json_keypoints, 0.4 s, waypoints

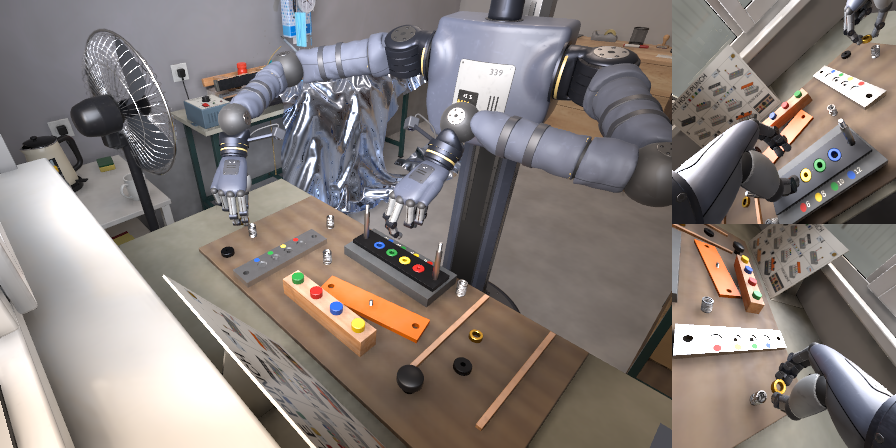R 573 -356 77, 2 2 -100, 82 57 3, 17, tips 15 31 124, 24 63 125, 6 62 125, -10 42 57, -22 42 52. L 465 1 131, 2 0 -100, -96 27 -2, 36, tips 15 -20 125, 24 -71 125, 7 -71 125, -10 -41 66, -21 -39 60. Base. Camera 1083 280 596, -67 -48 -57, -58 81 -1
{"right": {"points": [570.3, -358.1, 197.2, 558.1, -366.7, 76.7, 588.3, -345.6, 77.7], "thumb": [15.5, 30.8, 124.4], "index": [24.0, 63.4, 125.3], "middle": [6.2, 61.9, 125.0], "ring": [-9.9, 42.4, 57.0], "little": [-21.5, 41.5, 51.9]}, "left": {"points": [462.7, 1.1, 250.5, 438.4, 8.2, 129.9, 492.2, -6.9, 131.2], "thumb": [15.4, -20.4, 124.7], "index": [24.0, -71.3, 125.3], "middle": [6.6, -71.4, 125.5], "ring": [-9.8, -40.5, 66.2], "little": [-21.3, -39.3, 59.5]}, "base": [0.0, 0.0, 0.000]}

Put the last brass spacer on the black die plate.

{"right": {"points": [528.7, -276.3, 228.6, 522.0, -280.8, 108.3, 540.7, -267.7, 108.9], "thumb": [15.6, 33.8, 123.3], "index": [23.6, 62.7, 124.7], "middle": [5.9, 60.2, 124.3], "ring": [-9.9, 41.4, 59.9], "little": [-21.6, 40.6, 53.6]}, "left": {"points": [496.8, 83.2, 282.4, 476.2, 92.5, 161.9, 522.8, 72.7, 163.0], "thumb": [15.4, -24.0, 124.7], "index": [24.0, -69.9, 125.3], "middle": [6.5, -70.4, 126.1], "ring": [-9.8, -39.5, 66.2], "little": [-20.8, -39.3, 59.1]}, "base": [0.2, 0.0, 0.000]}
